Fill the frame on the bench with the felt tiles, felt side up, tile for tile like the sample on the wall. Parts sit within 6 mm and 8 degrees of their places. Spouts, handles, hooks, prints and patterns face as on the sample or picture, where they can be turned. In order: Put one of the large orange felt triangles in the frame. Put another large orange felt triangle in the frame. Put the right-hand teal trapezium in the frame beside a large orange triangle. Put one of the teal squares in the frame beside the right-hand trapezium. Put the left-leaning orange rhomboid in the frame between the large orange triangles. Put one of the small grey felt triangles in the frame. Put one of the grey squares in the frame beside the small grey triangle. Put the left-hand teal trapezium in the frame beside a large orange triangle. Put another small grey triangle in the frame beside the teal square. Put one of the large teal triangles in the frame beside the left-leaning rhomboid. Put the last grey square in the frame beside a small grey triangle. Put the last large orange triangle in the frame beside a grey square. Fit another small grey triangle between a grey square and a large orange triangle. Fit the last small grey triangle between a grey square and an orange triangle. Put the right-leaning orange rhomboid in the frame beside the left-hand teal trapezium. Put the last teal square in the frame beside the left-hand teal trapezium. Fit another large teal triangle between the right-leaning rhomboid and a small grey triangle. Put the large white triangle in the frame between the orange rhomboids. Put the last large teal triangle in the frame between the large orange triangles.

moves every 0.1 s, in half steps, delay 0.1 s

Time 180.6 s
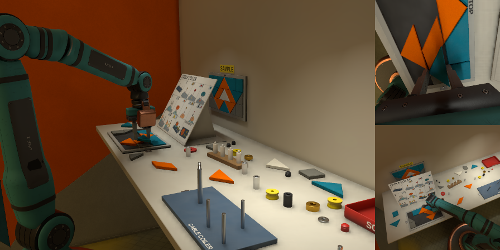C513 R452593592500600500592500539042

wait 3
R501498498
hold
hold
R503502499
R507504499500498500500
R509508499
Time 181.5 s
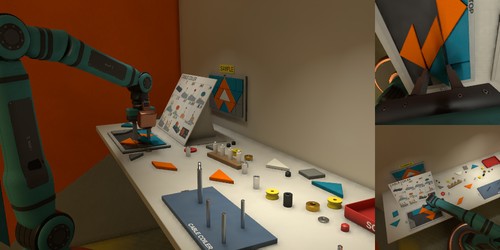C513 R452593592500600500592500539042

R506510500500496500500
R502510501
R500508500
R499506497
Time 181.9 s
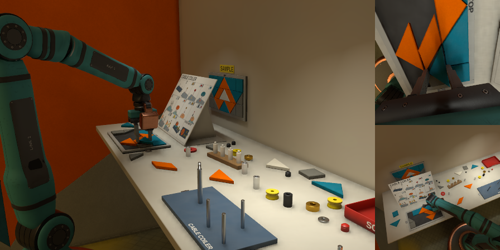C513 R453595592500600500592500540042

R499504497500500500515
hold
hold
hold
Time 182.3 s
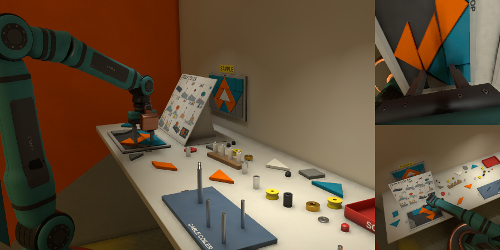C513 R453596592500600500591500540057

hold
hold
R498476499
R502452496
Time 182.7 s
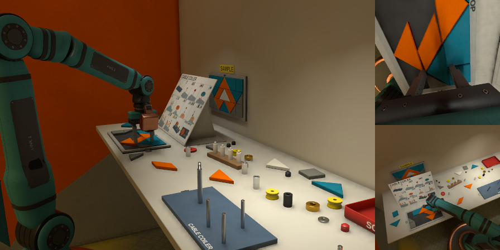C513 R453596592500600500591500540057

R515420487
R535404474500502500521
R569414454
R600438432500504500500
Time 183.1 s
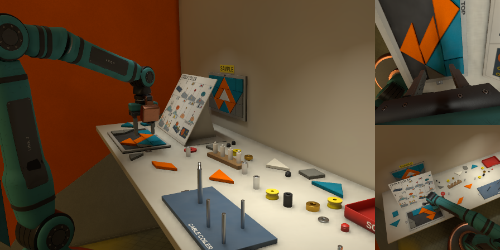C513 R456585590500600500592500540060

R621468417500504500500
R631486408500504500500
R635496405501504498500
R637500405499504497500
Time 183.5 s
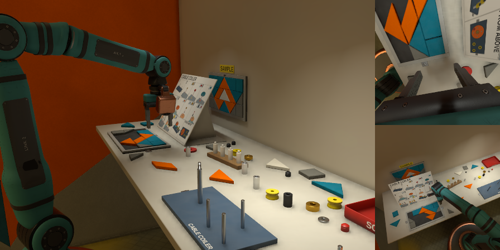C513 R474577578499600500592501538078

R636500405499504497500
R638500404498504499500
R637500404498504499500
R638500406499504497500
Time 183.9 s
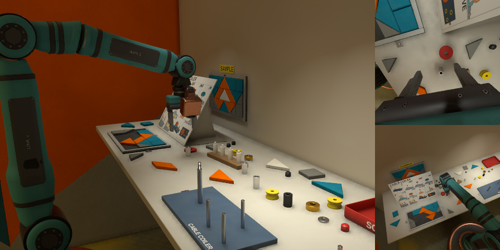C513 R498577562499600501593500536078

R637500405499506497500
R637500404
R637500405498504499500
R638500405499504497500
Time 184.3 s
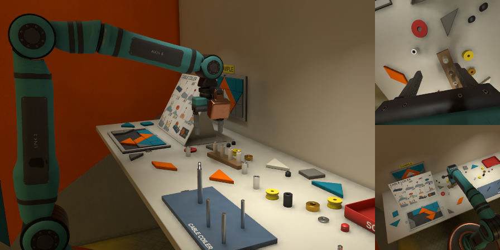C513 R521577546499600501594500534078

R637500406499504497500
R636500406499504497500
R635500406498504499500
R637502406498504499500
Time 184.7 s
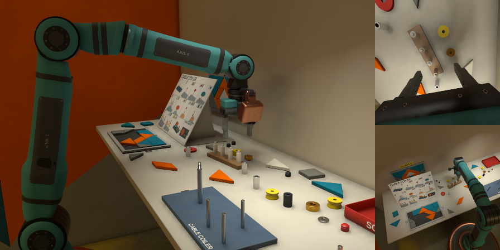C513 R545577530500600501595500532078

R636500406498504499500
R635500407499504497500
R634500408499504497500
R630502410499504497500
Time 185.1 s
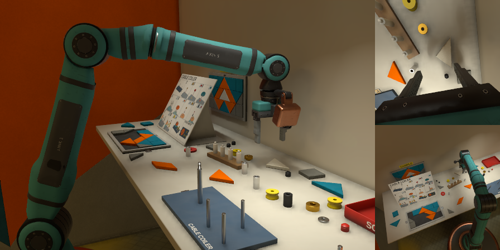C513 R568577514499600500596501530078

R614510421
R589524439500504500500
R552552463
R526578482
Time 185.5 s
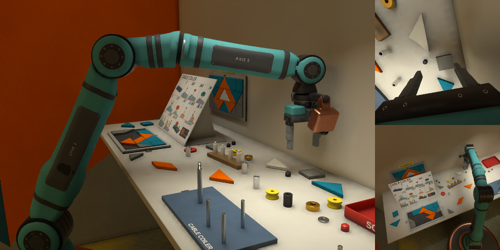C513 R590580499499600500596501527078

R505582495
R498566499
R498538499
R498516499
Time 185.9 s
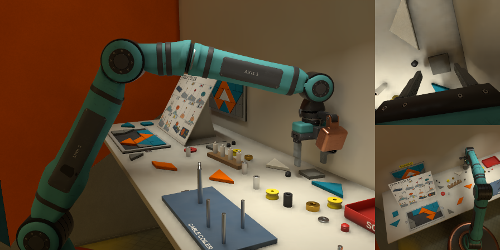C513 R592592498499600500596501527078

hold
hold
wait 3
R495496503
hold
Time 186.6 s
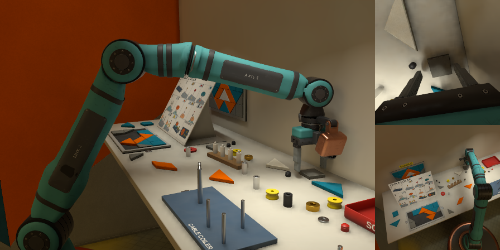C513 R592595498500600500596500527078

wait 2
R498496499
hold
R498498499
R500508500
R500518500
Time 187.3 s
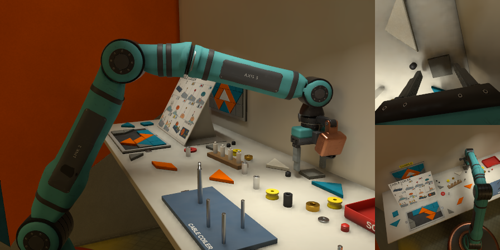C513 R592595498500600500596500527078

R500522500
R499520502
R498512501
R498506501
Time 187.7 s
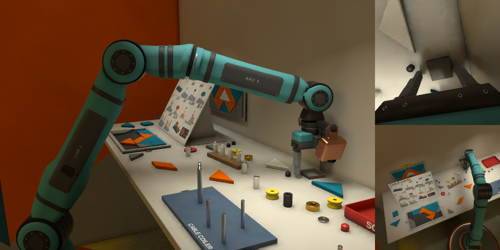C513 R592598498500600500596500527078

hold
R498498499
R498498499501500498479
hold
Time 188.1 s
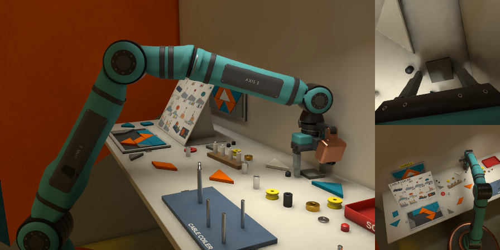C513 R592600498500600500596500527078

hold
hold
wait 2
R498496499500500500495
hold
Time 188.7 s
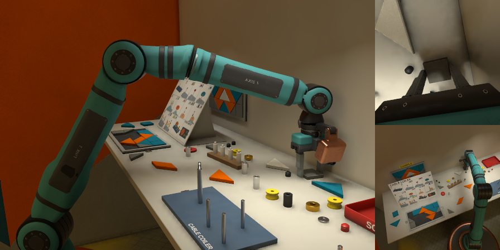C513 R592600498500600501596500527057

R498496499500500500495
hold
R498486501
R498468501498500499495
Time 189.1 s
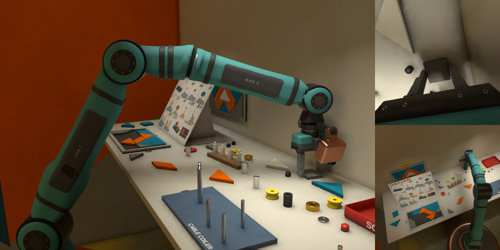C513 R592600498500600501596500527053

R488440505498496499500
R476412512500492500505
R449398525500484500500
R418400543500476500505
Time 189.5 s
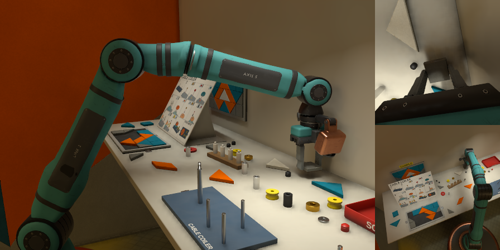C513 R591592499500600500596500529051

R390424559500466500500
R371454568500460500500
R363480572500456500505
R360492573502456501500
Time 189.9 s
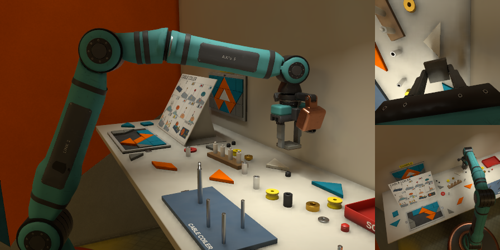C513 R575578508500600500589500545050

R359496574502456501500
R359496575502456501500
R359496575500456500500
R359496575500456500500
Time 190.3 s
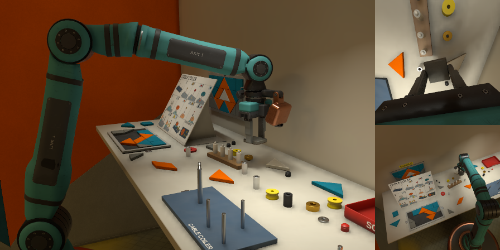C513 R551578521500600500574500567050

R360498574500456500500
R359498575501456502500
R359498575501456502500
R361496575501454502500
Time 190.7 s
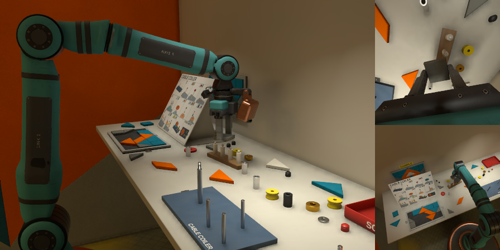C513 R527578534501600500554500584050

R359496576501454502500
R361496576501456502500
R360498575501456502500
R360498574500456500500
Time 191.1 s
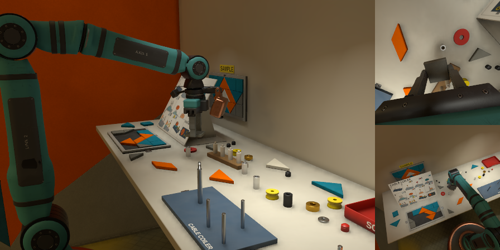C513 R503578547500600500529500596050

R359498575502456500500
R360496574502456502500
R361496576502456502500
R360496577500456502500
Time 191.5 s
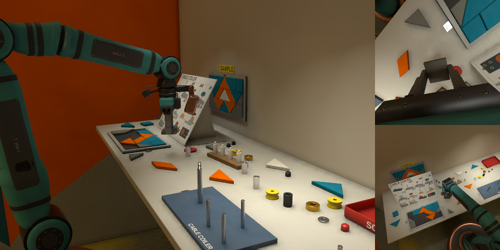C513 R480578559501600499503501600050

R361504575500456502500
R362512572502456502500
R377536567502460502500
R399564554501468502500
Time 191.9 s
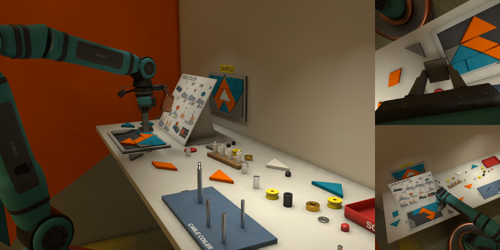C513 R453579574501600499474501596050

R432578538501478502500
R463572521
R484548509
R495524502
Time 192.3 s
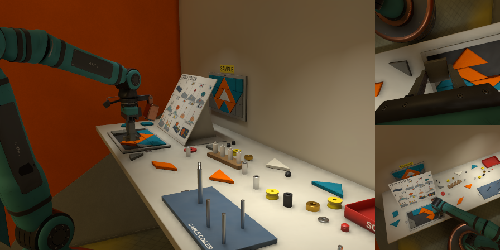C513 R442590580500600499462501592050

hold
R500500500
hold
hold
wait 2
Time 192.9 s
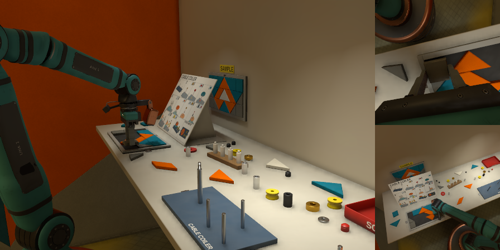C513 R442593580500600500462500592050

R499498497
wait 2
R502508496
R503514497
R503518497
R501516498
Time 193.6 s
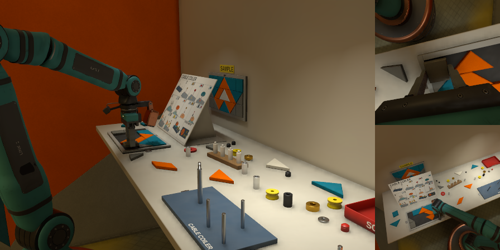C513 R442596580500600500462500592050

hold
R498506499501500498510
R498502499501500498508
hold
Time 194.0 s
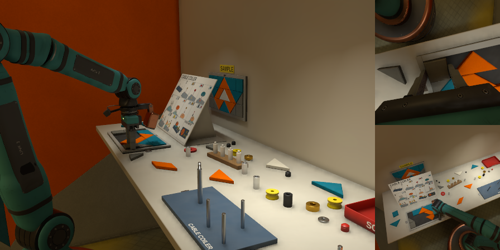C513 R442597580500600500462500592060

hold
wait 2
R501478498
R502458496500498500500
R510434487500494500500
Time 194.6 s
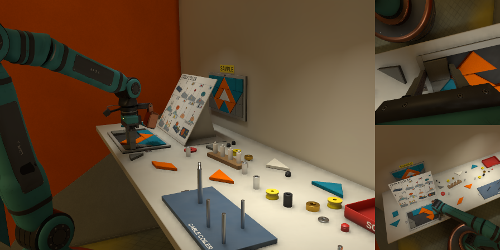C513 R442596580500600500462500592058

R522428472500486500506
R549444447500474500500
R573470421500460500500
R592490401500450500500
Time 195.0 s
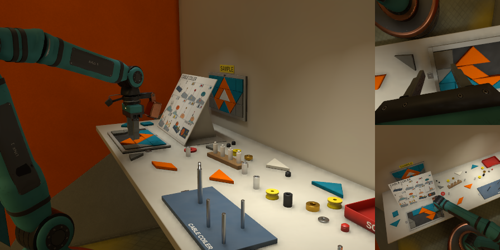C513 R447586574500600500452500588064

R603496391500446500500
R606498386498444499500
R607498386498442499500
R606500385499442499500
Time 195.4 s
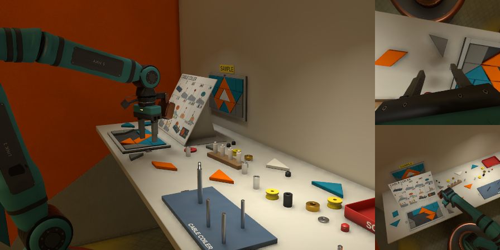C513 R465585556499600501427499569064

R608500386499442498500
R609500384499442498500
R608500384499442498500
R608498383499442498500
